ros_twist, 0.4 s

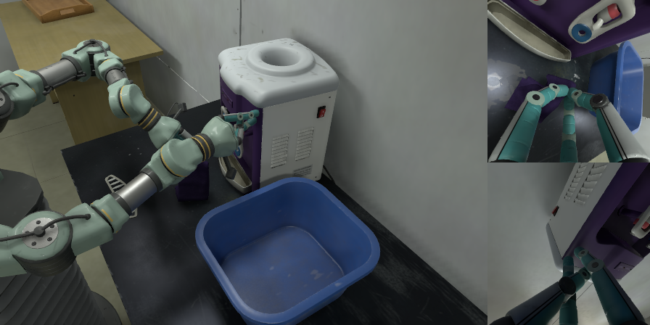R 634 392 306, 54 84 -3, -84 54 0, 25, tips 0 34 130, 12 12 155, -10 5 154. L 474 395 150, 71 5 -71, 70 5 71, 0, tips 0 5 147, 11 -3 147, -5 -3 145. Camera 783 -359 833, -17 74 -66, 97 23 0

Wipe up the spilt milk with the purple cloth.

right_twist: {linear: {x: 0.000, y: 0.000, z: 0.000}, angular: {x: 0.00, y: 0.00, z: 0.00}}
right_gripper: {position: 0.030}
right_thumb: {thumb_x: 0.000, thumb_y: 0.000, thumb_z: 0.000}
right_index: {index_x: 0.000, index_y: 0.000, index_z: 0.000}
right_middle: {middle_x: 0.000, middle_y: 0.000, middle_z: 0.000}
left_twist: {linear: {x: 0.000, y: 0.000, z: 0.000}, angular: {x: 0.00, y: 0.00, z: 0.00}}
left_gripper: {position: 0.037}
left_thumb: {thumb_x: 0.000, thumb_y: 0.000, thumb_z: 0.000}
left_index: {index_x: 0.000, index_y: 0.000, index_z: 0.000}
left_middle: {middle_x: 0.000, middle_y: 0.000, middle_z: 0.000}
